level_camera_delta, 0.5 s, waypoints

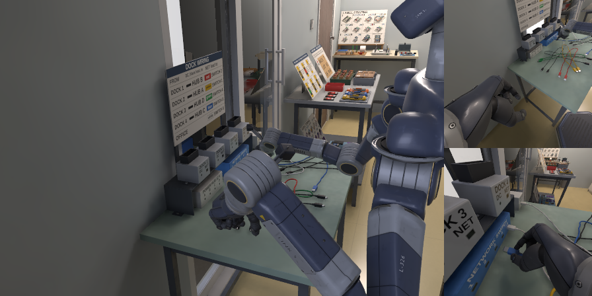R 98 670 1466, -52 82 25, 43 0 90, 2, tips 16 35 124, 16 59 125, 7 45 63, -10 43 56, -22 42 51. L 29 441 638, 29 93 24, 64 0 -77, 14, tips 15 -26 124, 16 -68 126, 6 -43 74, -10 -41 66, -21 -39 59. Base. Camera 714, -2 38 92, 100 6 0

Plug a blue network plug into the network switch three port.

R486510508500501499498t501510497i502488496r500500500l501499500 L500500499500500500500t500500500i500500500m500500500r500500500l500500500 B500500500
